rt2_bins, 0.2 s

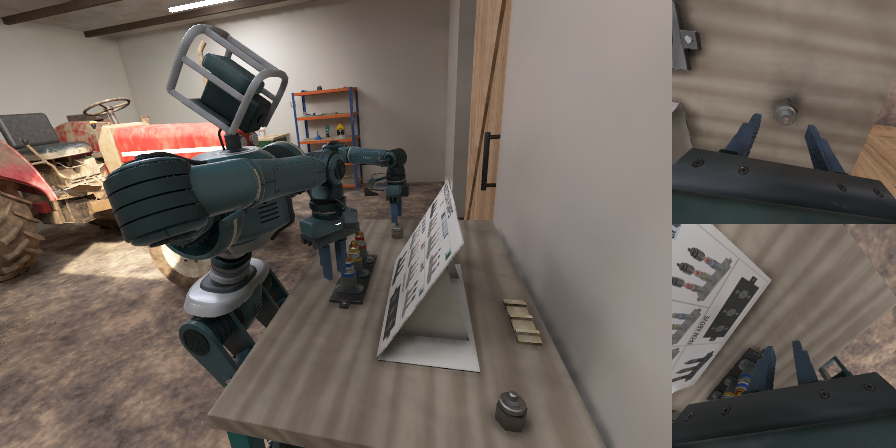R 322 -177 172, 0 0 -100, -57 -82 0, 25. L 389 386 85, 0 0 -100, 11 99 0, 62. Base. Camera 510 -735 495, -28 89 -35, 96 27 -9

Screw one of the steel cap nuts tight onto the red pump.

0 128 128 128 128 128 128 198 128 129 108 128 128 131 112 128 128 128
